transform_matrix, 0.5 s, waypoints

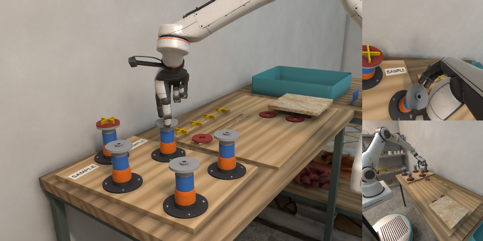R 746 118 975, 1 0 -100, 59 -81 0, 72, tips 21 18 177, 34 111 178, 9 110 178, -14 60 80, -31 59 73. Base. Camera 151 1050 1355, 47 -81 -34, -87 -49 -4
matrix: 0.807 0.591 0.009 0.746 0.591 -0.807 0.005 0.118 0.010 0.002 -1.000 0.975; gripper: 0.072; thumb: 0.021 0.018 0.177; index: 0.034 0.111 0.178; middle: 0.009 0.110 0.178; ring: -0.014 0.060 0.080; little: -0.031 0.059 0.073
base: 0.000 0.000 0.000

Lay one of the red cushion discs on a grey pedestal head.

matrix: 0.735 0.678 0.007 0.726 0.678 -0.735 0.008 0.047 0.010 -0.001 -1.000 0.984; gripper: 0.094; thumb: 0.022 0.009 0.177; index: 0.034 0.124 0.178; middle: 0.009 0.123 0.178; ring: -0.014 0.057 0.091; little: -0.030 0.056 0.081
